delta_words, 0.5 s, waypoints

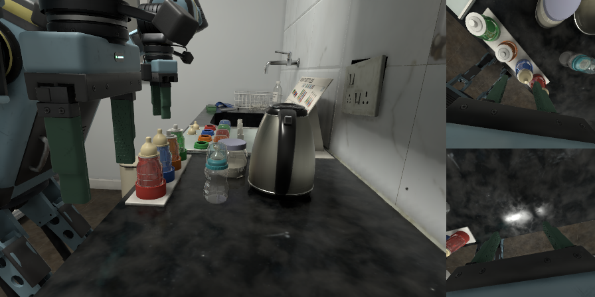R -117 97 256, 0 100 1, -7 1 -100, 89. L -149 100 663, 1 100 -1, 53 -2 -85, 52. Base. Camera 276, 1 27 96, 100 -3 0

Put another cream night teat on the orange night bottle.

R away 1 L right 7 down 25 away 184 tipaway 0 B500500500
